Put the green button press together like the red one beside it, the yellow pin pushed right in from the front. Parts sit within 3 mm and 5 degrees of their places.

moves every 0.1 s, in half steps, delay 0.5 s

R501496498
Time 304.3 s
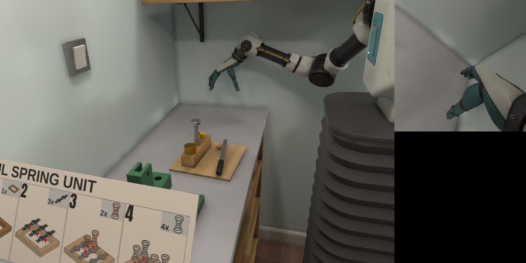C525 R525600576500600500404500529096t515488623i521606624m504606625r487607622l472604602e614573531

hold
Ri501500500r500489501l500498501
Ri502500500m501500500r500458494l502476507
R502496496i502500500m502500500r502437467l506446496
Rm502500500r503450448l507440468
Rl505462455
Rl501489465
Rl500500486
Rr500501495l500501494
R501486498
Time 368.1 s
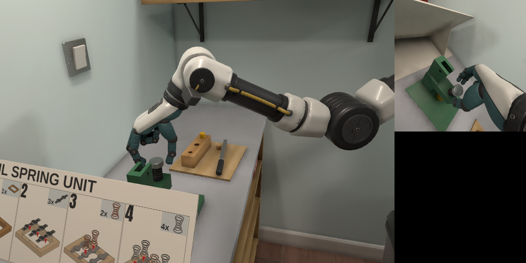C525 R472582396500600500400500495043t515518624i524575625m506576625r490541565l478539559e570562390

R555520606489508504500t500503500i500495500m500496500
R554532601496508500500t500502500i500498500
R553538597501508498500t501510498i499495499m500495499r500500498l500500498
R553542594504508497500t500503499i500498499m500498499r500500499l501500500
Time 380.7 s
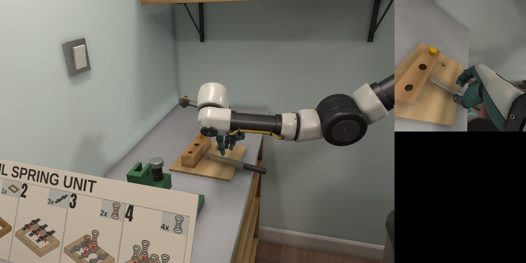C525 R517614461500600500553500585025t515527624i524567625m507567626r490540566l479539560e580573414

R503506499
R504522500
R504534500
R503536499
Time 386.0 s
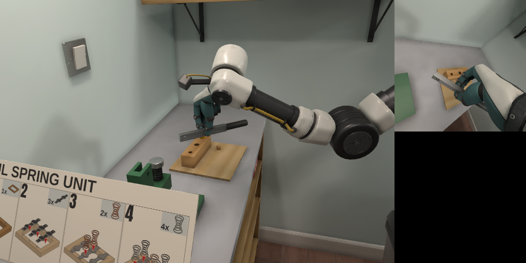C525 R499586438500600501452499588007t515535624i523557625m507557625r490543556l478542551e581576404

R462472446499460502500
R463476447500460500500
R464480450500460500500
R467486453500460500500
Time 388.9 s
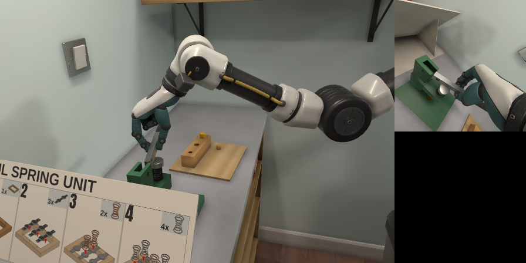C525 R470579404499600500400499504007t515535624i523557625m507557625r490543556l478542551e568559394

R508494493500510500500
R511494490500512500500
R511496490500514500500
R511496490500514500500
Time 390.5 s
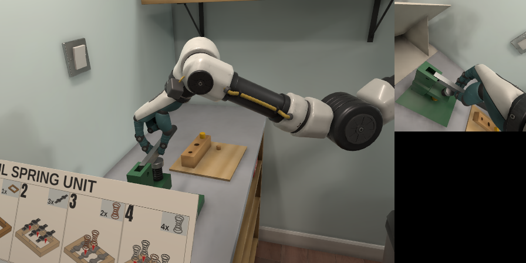C525 R473579399499600501404499527007t515535624i523557625m507557626r490543556l478542551e570561386

R500498487499500502500
R501500489
R502500492
R503500495
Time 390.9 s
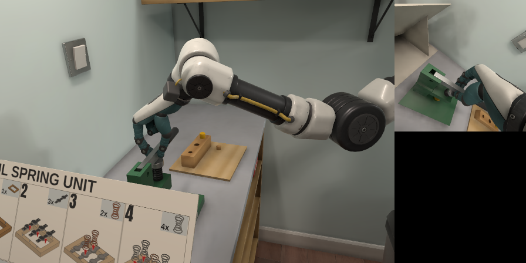C525 R472580396500600501404500529007t515535624i523557625m507557626r490543556l478542551e570560385

R502498496
hold
hold
Rt501511497i499496499m499495498
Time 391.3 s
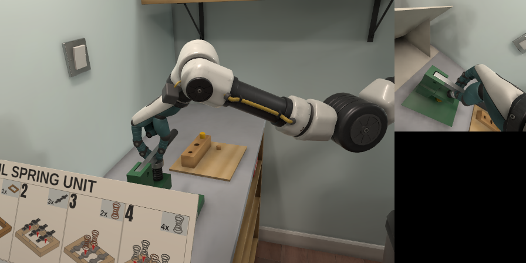C525 R472580394500600500404499529007t515535624i523557625m507557626r490543556l478542551e570560384

Rt500502500i500499500m500499500
Rt500498500i500502500m500502500
Rt500497500i500504500m500504500
Rt500493499i500509499m500510499r500499501l500499501
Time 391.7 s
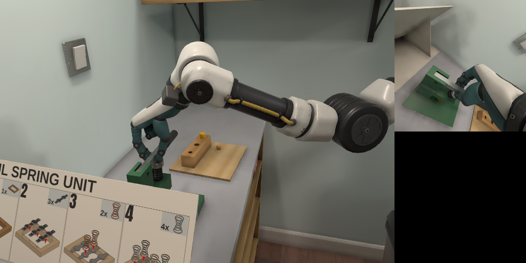C525 R472581394499600500404499529007t515535624i523557625m507557625r490543556l478542551e570560383

R503498499t501492500i500508500r500499502
Rt501495500r500498506l501498505
Rm500501500r500499504l501499504
R503488499l501498504
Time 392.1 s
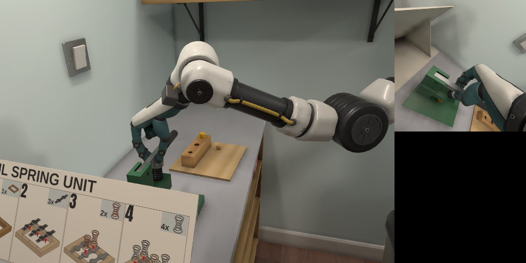C525 R472581394499600500404499529012t514532624i523559625m507559626r490543556l478542551e570560383

R504470497r500498503l500499504
R504450497t500499500i500502500m500502500r500498503
R503432499r500499503l500500503
R508428515
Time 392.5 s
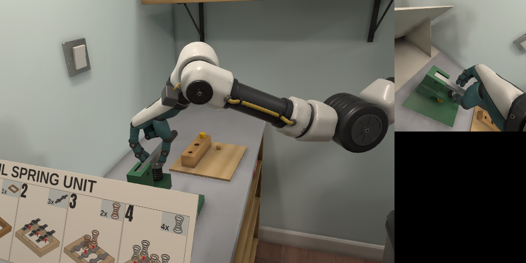C525 R472581394500600500404499529027t515526624i523567625m507568625r490541560l479540555e570560383

R521444554496498500500r500501501
R532474591491496500500r500501501
R536500610491496500500r500501501
R532514609r500500501
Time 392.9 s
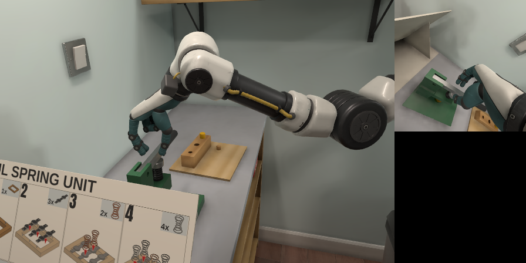C525 R472573394500600500404499529028t515525624i523568625m507569625r490539564l478539559e568557383

R531522606r500500501
R531528601503500499500
R532530600
R531532601504500497500
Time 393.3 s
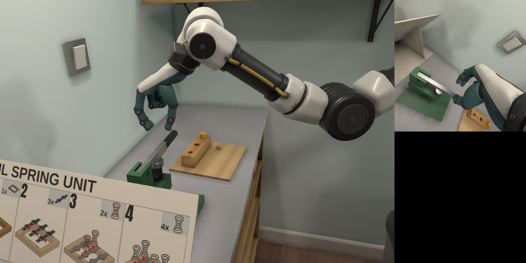C525 R476567410499600496404500527029t515525624i523569625m507569625r490540565l478539560e568559395

R531534601504500497500
R533536602505500498500
R532536600
R534536601504502500500
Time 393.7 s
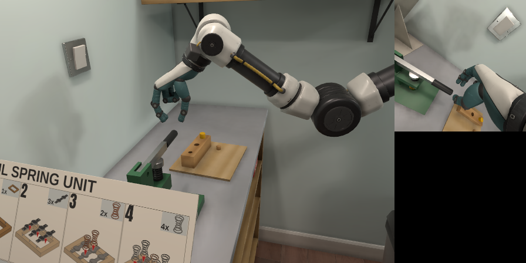C525 R483574434500600497404501527029t515525624i523569625m507569625r490540566l478539560e573564411

R535536599
R535538599503502499500
R535540599502502501500
R534546596501504503500
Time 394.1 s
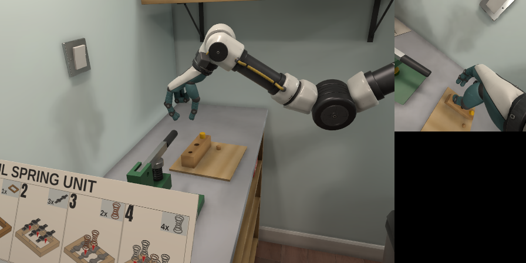C525 R488581452501600499404502527029t515525624i523569625m507569625r490540566l479539560e580567426

R531552588
R525552572501502503500
R519548549499500502500
R510536525
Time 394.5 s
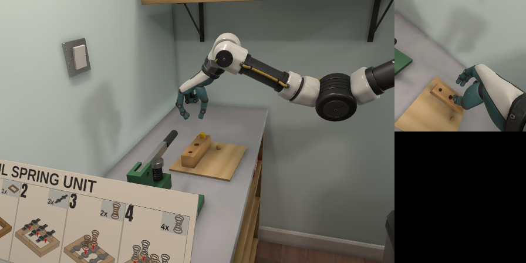C525 R494589473502600501404502528029t515525624i523569625m507569625r490540566l479539560e588566439

R505518509
hold
hold
hold
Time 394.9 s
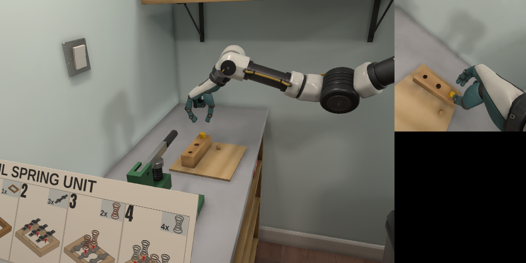C525 R499600488500600500404500529029t515525624i523569625m507569625r490540566l479539560e593565446

hold
R504512497
R502530496
R504538497
R501532498
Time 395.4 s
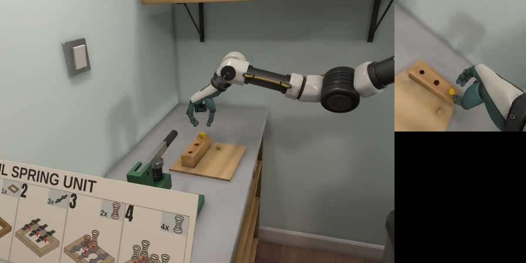C525 R499603490500600500404500529029t515525624i523569625m507569625r490540566l479539560e593565446

R504526497
R504520497
R504510497
hold
hold
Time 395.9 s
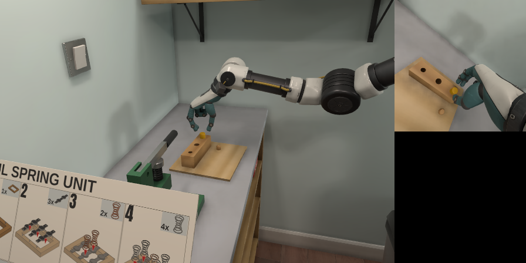C525 R499610490500600500404500529029t515525624i523569625m507569625r490540566l479539560e593566445

Rt500505500i500494500m500494500
Rt500511500i500488500m500488500
Rt500504500i500496500m500497500
Rt500507499i500497499m499498499r500500499l500500499
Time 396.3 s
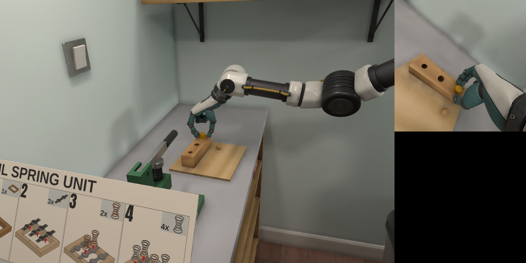C525 R499614489500600500404500529029t515525624i523569625m507569625r490540566l479539560e592567444

Rt501514495i499494497m499495497r500500497l501500498
Rt502522492i498489496m499490496l501501497
Rt502516494i499491497m500492497r500500497
Rm500492497r500500497l501500497
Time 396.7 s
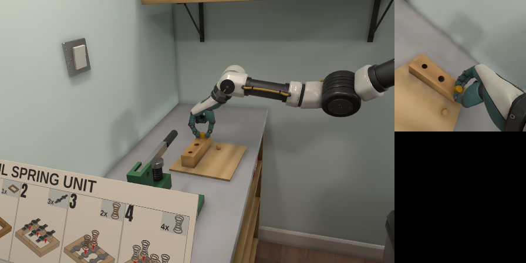C525 R499613489500600500404500529015t515531624i524561626m507562625r490540566l479539560e592567444

Ri498491497r500500497l500500498
Rt502516495m499491497r500500497l500500498
Ri498490497r500500497l500500498
Rt502517494m500491496l500501498
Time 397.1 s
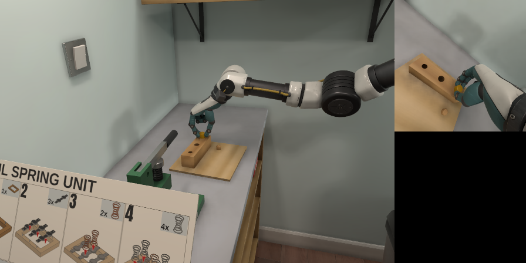C525 R499613489500600500404500529011t515535623i524561625m506562624r490540563l479540557e592567444

R503486499r500501498l500501498
R503468499t501518493l500501498
R504450497
R502442496r499501499l500501499
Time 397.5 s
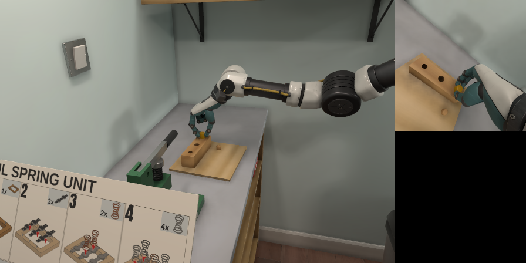C525 R499613489500600500404500529011t515535623i523561625m505561625r490540559l479539554e592567444

R502434496
R501424498
R504424497r500501499
R504436497
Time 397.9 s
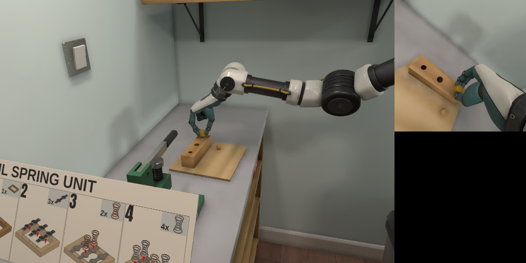C525 R499609490500600500404500529011t515535623i524561625m506561625r491541557l478541552e593566445

R504456497
hold
hold
hold
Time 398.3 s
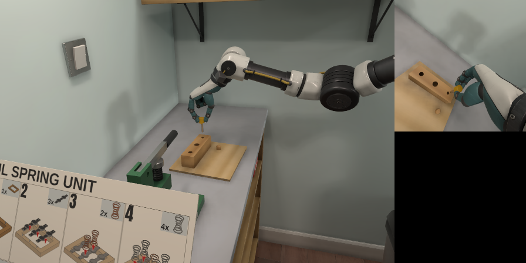C525 R499596489500600500404500529011t515535623i524561625m506561625r490542557l478541551e592563448

hold
hold
hold
hold
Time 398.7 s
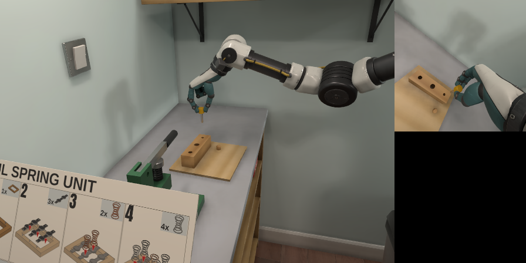C525 R499591489500600500404500529011t515535623i524561625m506561625r490542556l478542551e592562448

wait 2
B498503504
B492513516
B485525531
B479535543
B477537545
B480532539
B487521527
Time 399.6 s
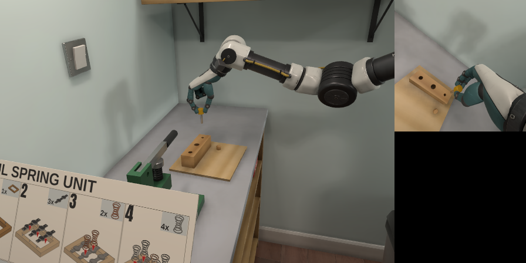C525 R497592486500600499404501528011t515535623i524561625m506561625r490542556l478542551e592562446

hold
hold
hold
hold
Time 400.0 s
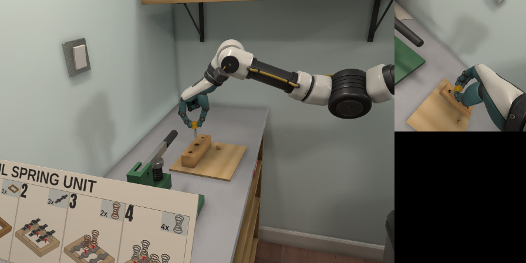C525 R494589450500600501401500516011t515535623i524561625m506561625r490542556l478542551e591562425

R506488487
hold
hold
hold
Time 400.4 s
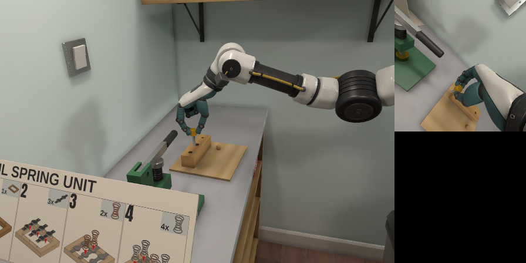C525 R492592448500600499401500514011t515535623i524561625m506561625r490542556l478542551e590561421

hold
hold
hold
R503502490501498507500
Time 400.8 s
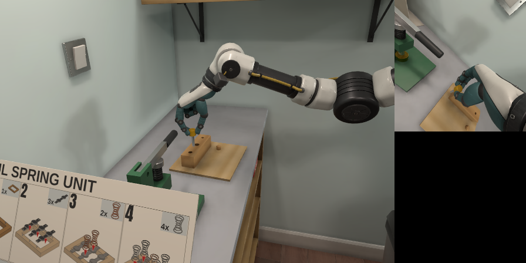C525 R492590447500600500401500514011t515535623i524561625m506561625r490542556l478542551e591562422

R502512483501494516500
R501522474503488526500
R501526470504486533500
R501530465505484536500
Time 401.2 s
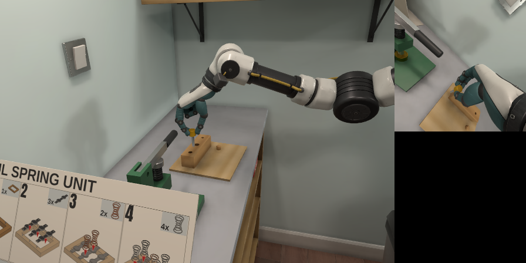C525 R492591447500600500401500514011t515535623i524561625m506561625r490542556l478542551e590562421

R502528463505482536500
R504526464504482538500
R505522467504484538500
R507520468502486538500
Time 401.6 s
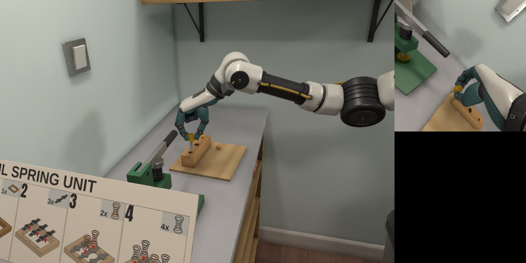C525 R491596442482598501402482506011t515535623i524561625m506561625r490542556l478542551e599568425

R507516468500488538500
R510514469498490537500
R512508470498492537500
R513506468496494536500
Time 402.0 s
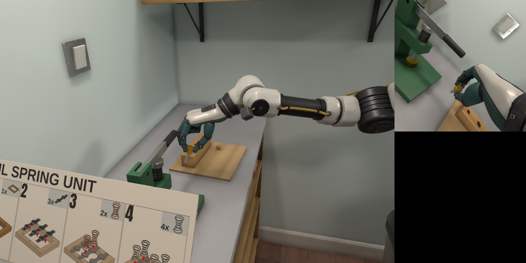C525 R490601436460592501408460495011t515535623i524561625m506561625r490542556l478542551e611575428

R515504465494496535500t501517494i498490496m499490495r500501500
R517500464493498532500
R517500464492498530500
R516496468493498523500
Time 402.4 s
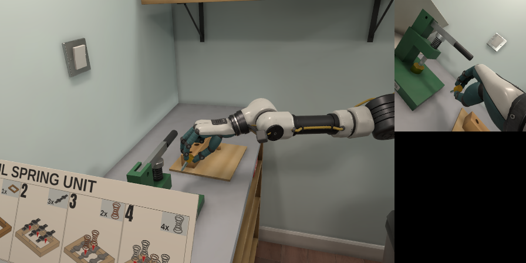C525 R491604430438579497422439489011t515535623i524561625m506561625r490542556l478542551e619580428

R512496475494498517500e513506495
R512496475496500513500e513502504
R512496475496502513500
R515494474496502513500
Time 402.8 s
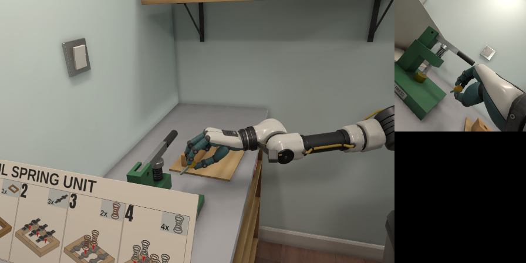C525 R493604424423563492438422490011t515534624i524560625m506561624r490543556l478542551e624585422

R517490464496502518500
R521488448494502526500
R522486431494504531500
R521482419495506533500
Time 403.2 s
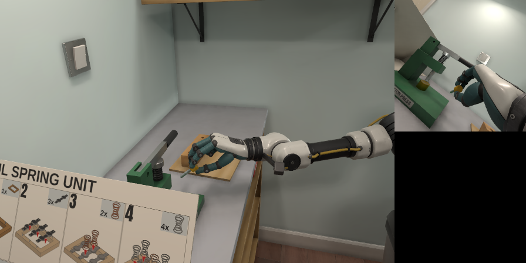C525 R494604419416553490447415493011t515534624i523560625m506561624r490543556l478542551e626587421

R519472409496512536500
R515466399499516535500
R507454393502520532500
R498448393506526529500
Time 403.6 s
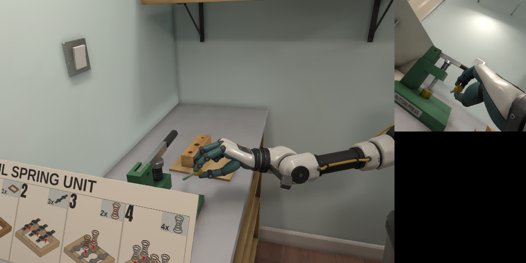C525 R498603410409539490461408498011t515534624i523560625m506561624r490543556l478542551e629592413

R484440399506530525500
R469438407505534518500
R460446432503530512500
R455464460502524510500
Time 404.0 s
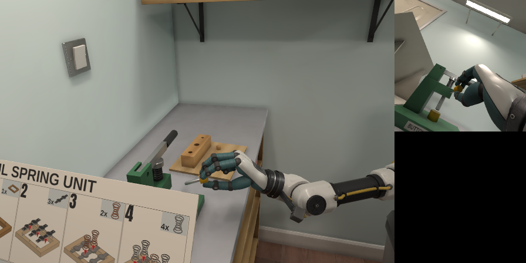C525 R500594389401514502486401501011t515534624i523560625m506561624r490543556l478542551e630599393

R455484487502516505500
R456494503
R470498508
R488496506
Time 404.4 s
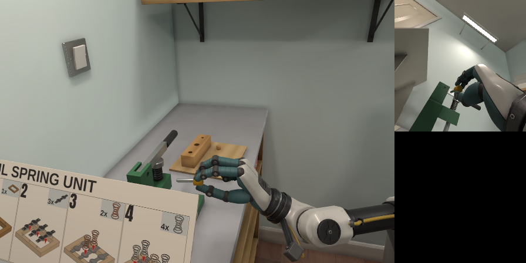C525 R494583373403502524498400500011t515534624i523560625m506561624r490543556l478542551e622598371

hold
hold
hold
R501498498
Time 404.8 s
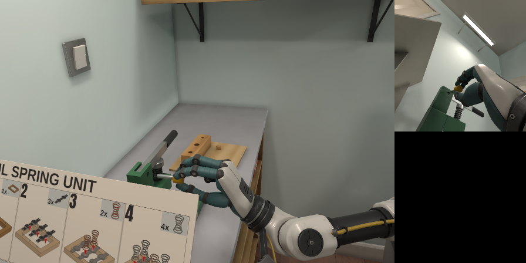C525 R486582373404500529500400500011t515534624i523560625m506561624r490543556l478542551e611593368

R496498500t500518493m500491496
R491496500499502502500
R491496500501502503500
R491498500
